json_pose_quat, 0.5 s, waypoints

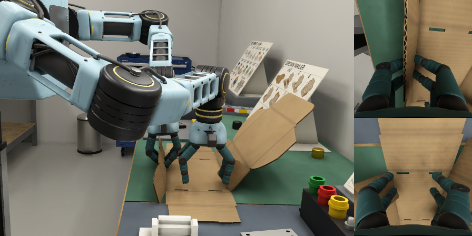R 460 -108 36, 1 6 -100, -100 4 -1, 75, tips 19 -46 131, 19 45 131, -19 45 131, -19 -44 131. L 373 31 18, 8 0 -100, 100 2 8, 0, tips 19 8 127, 19 -5 127, -19 -7 128, -19 5 127. Base. Camera 313 -927 357, 9 97 -22, 100 -8 4
{"right": {"position": [0.460, -0.108, 0.036], "rotation": [0.023, -0.692, 0.721, 0.017], "gripper": 0.075, "thumb": [0.019, -0.046, 0.131], "index": [0.019, 0.045, 0.131], "middle": [-0.019, 0.045, 0.131], "ring": [-0.019, -0.044, 0.131]}, "left": {"position": [0.373, 0.031, 0.018], "rotation": [0.027, 0.700, 0.713, 0.027], "gripper": 0.000, "thumb": [0.019, 0.008, 0.127], "index": [0.019, -0.005, 0.127], "middle": [-0.019, -0.007, 0.128], "ring": [-0.019, 0.005, 0.127]}, "base": [0.000, 0.000, 0.000]}

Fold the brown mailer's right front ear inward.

{"right": {"position": [0.415, -0.205, 0.081], "rotation": [0.014, -0.692, 0.722, 0.014], "gripper": 0.096, "thumb": [0.019, -0.058, 0.131], "index": [0.019, 0.058, 0.131], "middle": [-0.019, 0.058, 0.131], "ring": [-0.019, -0.058, 0.131]}, "left": {"position": [0.371, 0.030, 0.012], "rotation": [0.024, 0.701, 0.712, 0.024], "thumb": [0.018, -0.012, 0.116], "index": [0.019, 0.024, 0.105], "middle": [-0.019, 0.024, 0.104], "ring": [-0.019, -0.025, 0.104]}}
